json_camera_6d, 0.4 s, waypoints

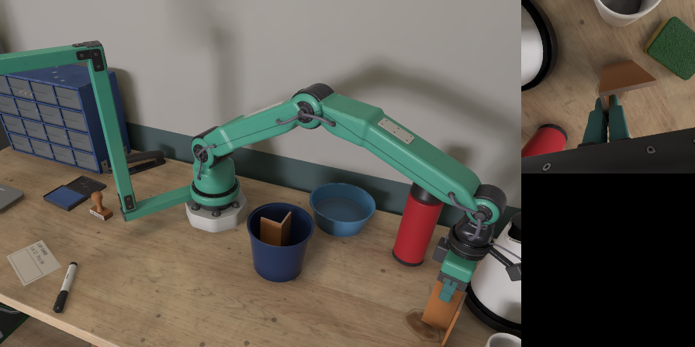R 363 233 747, -2 83 55, -60 44 -67, 5. Camera 712, 1 -83 -55
{"arm": {"position": [0.363, 0.233, 0.747], "rotation": [0.799, 0.344, -0.494, -0.602, 0.435, -0.670], "gripper": 0.005}}

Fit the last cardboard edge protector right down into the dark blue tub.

{"arm": {"position": [0.347, 0.156, 0.708], "rotation": [0.744, 0.380, -0.550, -0.668, 0.404, -0.625], "gripper": 0.006}}
